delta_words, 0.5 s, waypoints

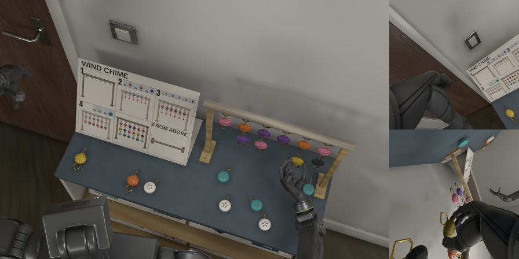R 320 1506 629, 28 -42 86, -95 0 32, 33, tips 13 16 105, 20 64 105, 5 61 105, -9 36 47, -18 35 43. L -467 1217 726, 0 100 0, -15 0 -99, 81, tips 13 10 103, 18 -89 104, 3 -90 105, -11 -90 102, -24 -88 86. Base. Camera 2455, 0 90 44, 100 0 0

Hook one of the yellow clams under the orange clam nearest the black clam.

R right 8 up 1 away 19 tipaway 4 tipright 1 close 15t501510499i499492499m500499500r500500500l501499500 L right 0 B500500500
